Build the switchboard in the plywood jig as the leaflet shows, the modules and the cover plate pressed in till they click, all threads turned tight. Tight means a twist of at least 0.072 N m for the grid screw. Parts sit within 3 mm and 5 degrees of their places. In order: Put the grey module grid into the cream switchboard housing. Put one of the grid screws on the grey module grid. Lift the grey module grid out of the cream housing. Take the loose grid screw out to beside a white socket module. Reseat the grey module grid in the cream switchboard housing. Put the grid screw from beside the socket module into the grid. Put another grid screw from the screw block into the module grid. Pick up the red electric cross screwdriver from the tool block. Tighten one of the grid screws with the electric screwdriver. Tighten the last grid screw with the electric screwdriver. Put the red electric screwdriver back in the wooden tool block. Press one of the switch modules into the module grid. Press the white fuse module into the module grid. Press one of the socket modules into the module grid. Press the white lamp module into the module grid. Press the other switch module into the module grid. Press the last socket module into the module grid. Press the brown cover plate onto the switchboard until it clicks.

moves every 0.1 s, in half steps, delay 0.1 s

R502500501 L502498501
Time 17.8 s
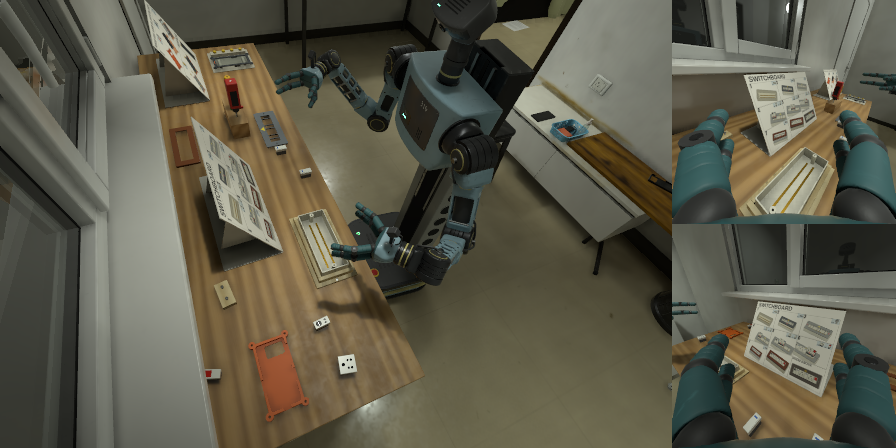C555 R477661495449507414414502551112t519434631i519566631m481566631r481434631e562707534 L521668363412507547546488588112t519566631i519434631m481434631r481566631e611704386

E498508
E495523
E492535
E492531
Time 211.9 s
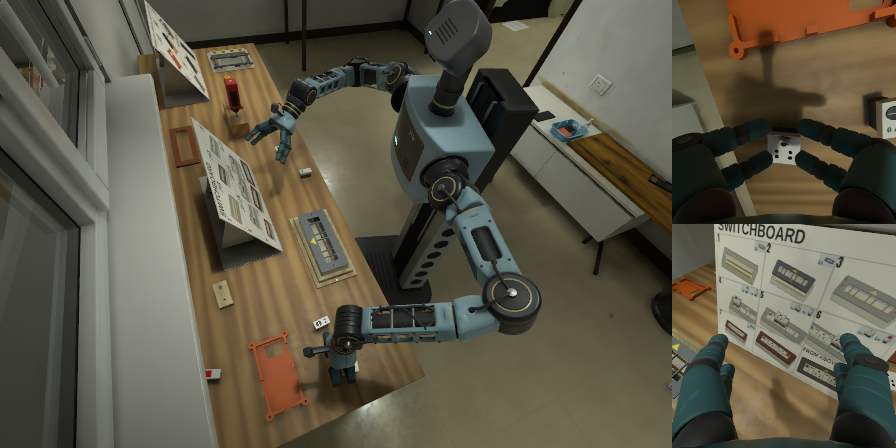C555 R457684450449553432420500560112t519434631i519566631m481566631r481434631e534666544 L517720294495599487479512597025t519521613i519479612m481480612r481520612e590634304

Lt500536510i500463511m500463511r500537511
Lt500523502i500478503m500478503r500523503
Li500488500m500488500r500512500
hold
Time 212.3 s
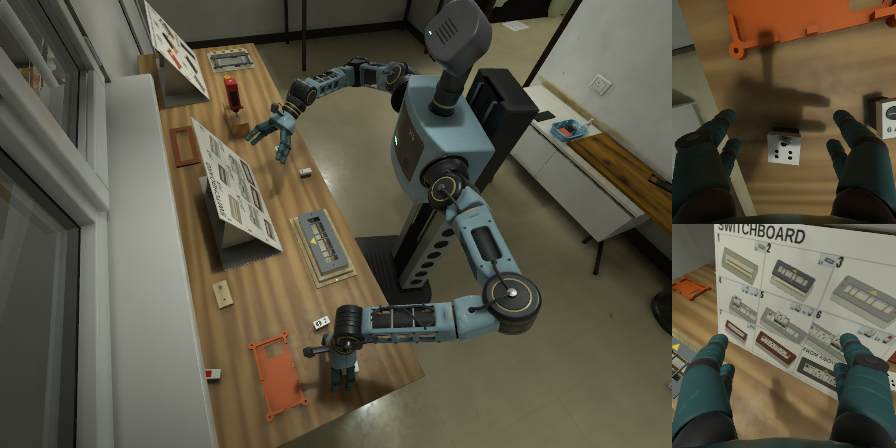C555 R457684450449553432420500560112t519434631i519566631m481566631r481434631e534666544 L517720294495599487479512597107t519563632i519439632m481439632r481561632e590634304

hold
L502494502500508498500t500488500i500511500m500512500r500489500
L502488502503518494500m500512500
L501482504504530488500t500489499
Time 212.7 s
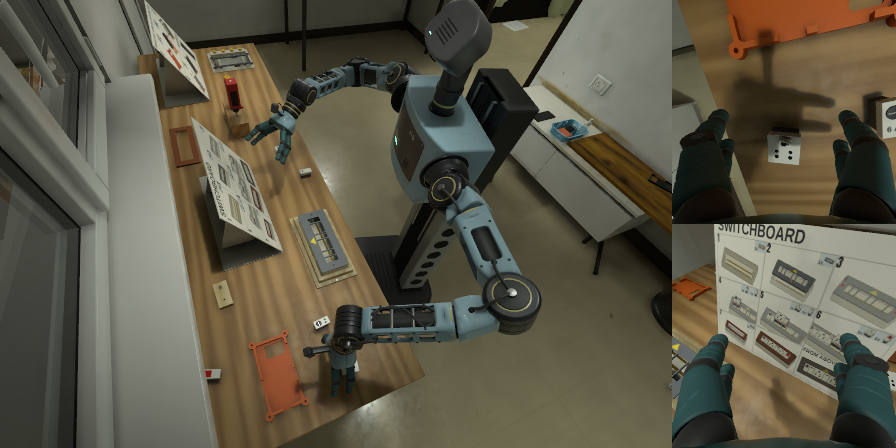C555 R457684450449553432420500560112t519434631i519566631m481566631r481434631e534666544 L517720294495599487480512597111t519563631i519436632m481436632r481564632e590634304

L503478506504538484500t500489500i500509499m500509499r500491499
L503476508504542482500t500488500i500510499m500510499r500490499
L505474507506542483500t500487500i500511499m500511499r500490499
L503478506506544483500t500488500i500511500m500512500r500489500
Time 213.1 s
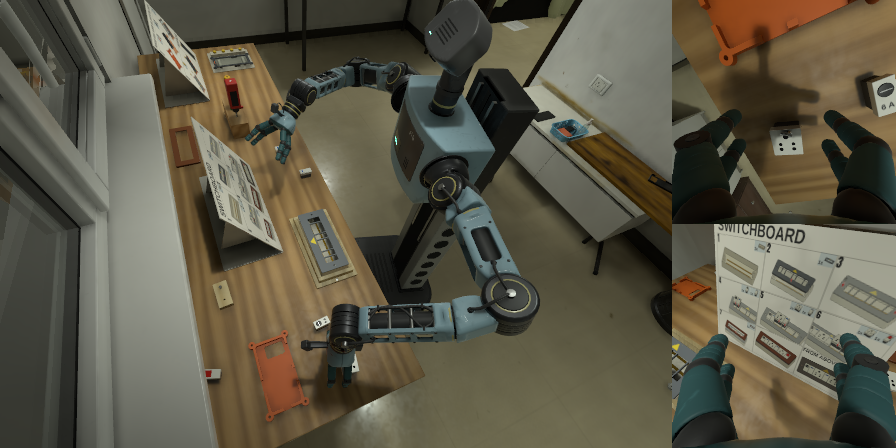C555 R457684450449553432420500560112t519434631i519566631m481566631r481434631e534666544 L518717295501599490500510599081t519547631i519449631m481450631r481551631e589635304

L503484508506544483500t500488500i500512500m500513500r500488500
L503490508506544483500t500488500i500513500m500513500r500488500
L503496508506544483500t500488500i500512500m500512500r500488500
L505500509506546483500t500488500i500512500m500512500r500488500
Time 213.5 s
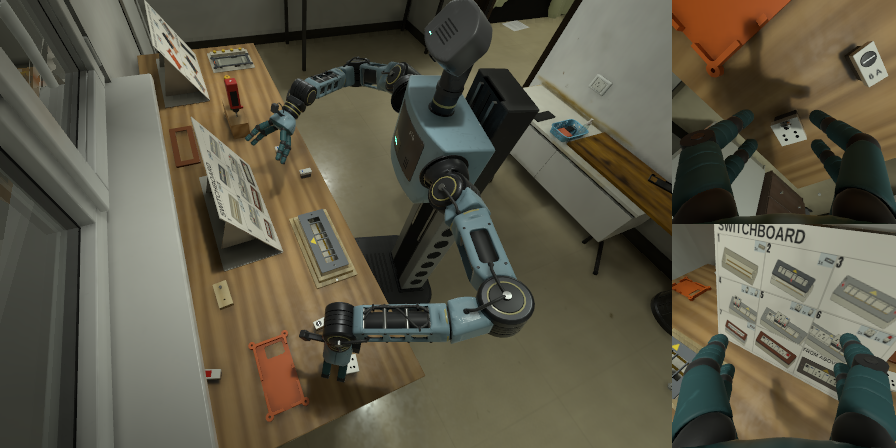C555 R457684450449553432420500560112t519434631i519566631m481566631r481434631e534666544 L518714296508599492526505597054t519532631i519462631m481464631r481538631e587637303

L505502509506546483500t500488500i500512500m500512500r500488500
L505502509504546482500t500495500i500512500m500512500r500488500
L503502508504544482500t500495500i500512500m500511500r500488500
L503502508504544482500t500496499i500504499m500504499r500495499
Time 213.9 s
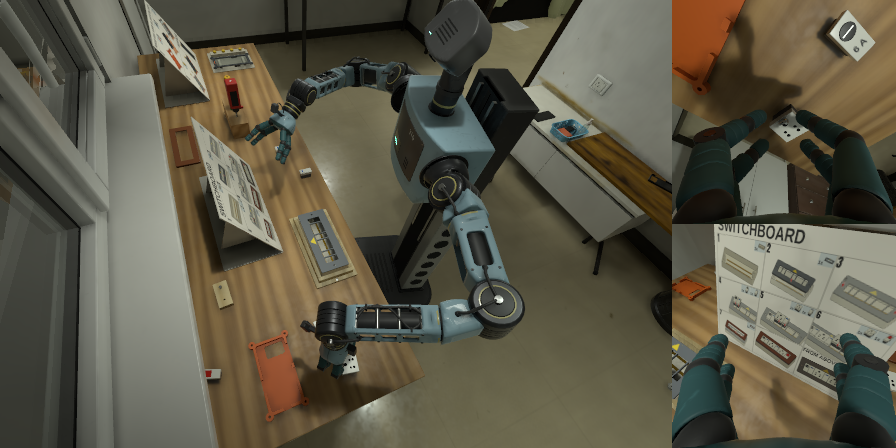C555 R457684450449553432420500560112t519434631i519566631m481566631r481434631e534666544 L519715298516598493550498587027t519519631i519476631m481477631r481525631e584641303

L503502508506544483500t500497500i500504500m500504500r500496500
L505502509506544483500t500497499i500504499m500504499r500496499
L505502509506546483500t500495498i500509497m500509497r500491497
L505502509505546480500t500499500i500502500m500501500r500498500
